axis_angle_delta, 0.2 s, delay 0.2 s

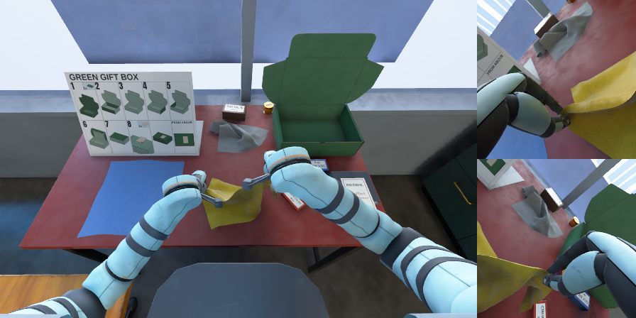R 389 -82 967, 0 0 -100, 100 0 0, 0, tips 13 33 103, 14 46 104, 6 38 52. L 396 110 865, 1 -1 -100, -100 0 -1, 0, tips 13 -34 103, 14 -46 104, 6 -38 52. Base. Head 0 52. Camera 86 0 1464, 58 0 -81, 0 -100 0

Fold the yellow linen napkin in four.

right position: 0.0 0.0 0.0; thumb: 0.1 0.6 -0.2; index: 0.1 -0.5 -0.2; middle: 0.0 0.0 0.0
left position: -0.3 2.4 4.2; rotation: -0.04 1.00 0.07 0.5; thumb: 0.0 -0.6 -0.2; index: 0.0 0.5 -0.2
base: 0.0 0.0 0.0
